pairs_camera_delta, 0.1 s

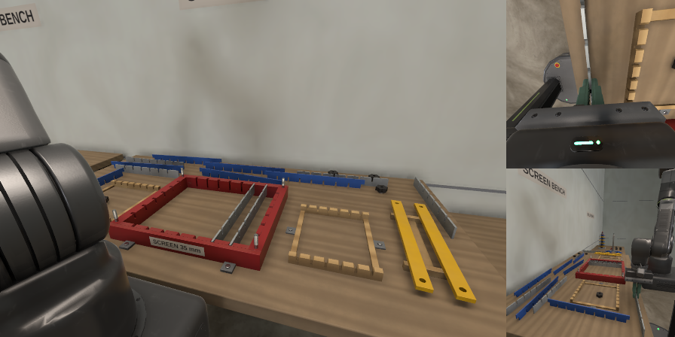R -470 143 554, 2 93 36, 30 -35 89, 4. Base. Camera 345, -2 -93 -36

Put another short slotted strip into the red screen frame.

position x=-1 y=-24 z=-9 rotation rx=+0.0 ry=+0.2 rz=+0.0 grip=-4 | base forward=+0 left=+0 turn_left=+0.0
